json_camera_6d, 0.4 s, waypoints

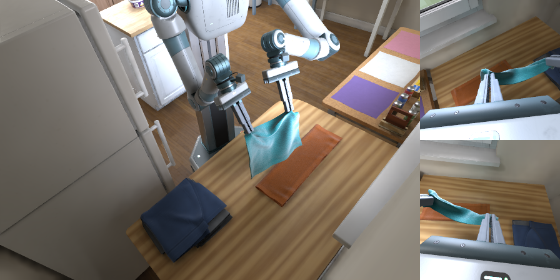R 145 -40 1010, 46 84 29, -78 54 -32, 5. L 309 -126 1053, 30 92 26, -93 34 -14, 5. Base. Camera 1882, -12 -63 -76
{"right": {"position": [0.145, -0.040, 1.010], "rotation": [0.425, 0.076, -0.902, -0.778, 0.539, -0.322], "gripper": 0.005}, "left": {"position": [0.309, -0.126, 1.053], "rotation": [0.220, 0.194, -0.956, -0.928, 0.342, -0.144], "gripper": 0.005}, "base": [0.000, 0.000, 0.000]}

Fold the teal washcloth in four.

{"right": {"position": [0.146, -0.038, 1.009], "rotation": [0.426, 0.078, -0.901, -0.778, 0.540, -0.321], "gripper": 0.007}, "left": {"position": [0.309, -0.124, 1.052], "rotation": [0.221, 0.195, -0.956, -0.928, 0.343, -0.144], "gripper": 0.007}, "base": [-0.027, 0.002, 0.029]}
